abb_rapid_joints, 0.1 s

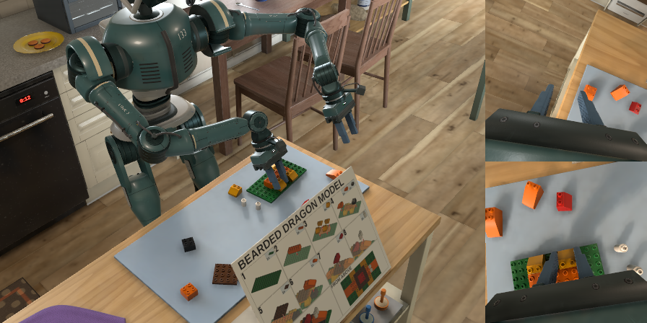R joints 64 -6 -86 74 -141 79 67, 484 141 44, 42 11 -90, 26 -97 0, 30. L joints 74 70 -82 104 -120 68 59, 517 392 124, 43 14 -89, 33 -94 1, 47. Torso joints 441. Base. Camera 1428 -638 1088, -65 44 -62, 59 81 -4
T_ROB_R: MoveAbsJ [63.8,-6.4,-85.7,74.2,-140.8,78.9,67.2], vmax, fine, tool0;
T_ROB_R: g_MoveTo 30.3;
T_ROB_L: MoveAbsJ [73.6,70.0,-82.2,104.2,-120.0,68.4,59.2], vmax, fine, tool0;
T_ROB_L: g_MoveTo 47.3;
Set_torso [440.6];
Set_base [0.0,0.0,0.0];

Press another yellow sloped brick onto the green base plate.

T_ROB_R: MoveAbsJ [63.5,-6.5,-85.9,73.7,-141.0,78.4,67.1], vmax, fine, tool0;
T_ROB_R: g_MoveTo 0.0;
